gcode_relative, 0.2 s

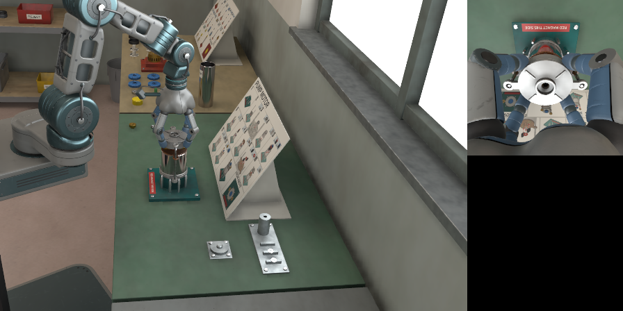R 396 -149 171, -1 0 -100, 95 30 -1, 73, tips 0 -45 157, 46 0 157, 0 46 157, -46 0 157. Base. Camera -338 -1310 919, 55 66 -50, 80 -60 8

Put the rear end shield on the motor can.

G91 G1 X0.2 Y0.1 Z-9.8 A0.0 B0.0 C0.0 S57.7
